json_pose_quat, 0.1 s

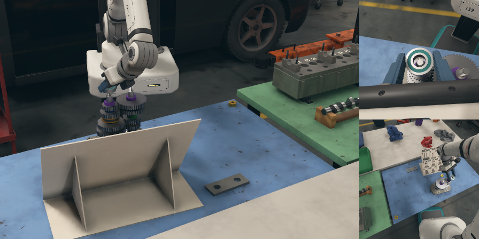R 464 -71 244, -62 -41 -67, -56 83 0, 44. Base. Camera 1887 -135 902, -86 18 -48, 19 98 2
{"arm": {"position": [0.464, -0.071, 0.244], "rotation": [0.389, 0.267, -0.874, 0.118], "gripper": 0.044}, "base": [0.000, 0.000, 0.000]}

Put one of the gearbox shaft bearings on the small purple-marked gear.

{"arm": {"position": [0.465, -0.071, 0.230], "rotation": [0.388, 0.267, -0.874, 0.118], "gripper": 0.029}}
